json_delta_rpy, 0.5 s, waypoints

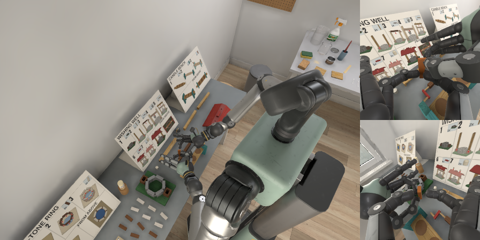R 433 25 194, 39 86 -32, 82 -49 -29, 21, tips 0 -21 129, 23 103 129, 0 18 131, -23 103 129. L 430 40 172, 84 -47 -29, -53 -83 -19, 5, tips 0 15 129, 23 -100 131, 0 -8 132, -23 -99 132. Base. Camera 53 486 1295, 38 -45 -81, -76 -65 1

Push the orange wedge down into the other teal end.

{"right": {"position": {"x": 2.2, "y": 5.3, "z": -2.1}, "grip": 0.04, "thumb": {"thumb_x": 0.0, "thumb_y": 7.3, "thumb_z": 0.0}, "index": {"index_x": 0.0, "index_y": 0.0, "index_z": 0.2}, "middle": {"middle_x": 0.0, "middle_y": -9.1, "middle_z": 0.0}, "ring": {"ring_x": 0.0, "ring_y": 0.3, "ring_z": 0.0}}, "left": {"position": {"x": 0.0, "y": 0.0, "z": 0.1}, "grip": 0.02, "thumb": {"thumb_x": 0.0, "thumb_y": -1.1, "thumb_z": -0.8}, "index": {"index_x": 0.0, "index_y": -0.3, "index_z": -0.3}, "middle": {"middle_x": 0.0, "middle_y": 2.0, "middle_z": -1.0}, "ring": {"ring_x": 0.0, "ring_y": -1.8, "ring_z": -1.7}}}
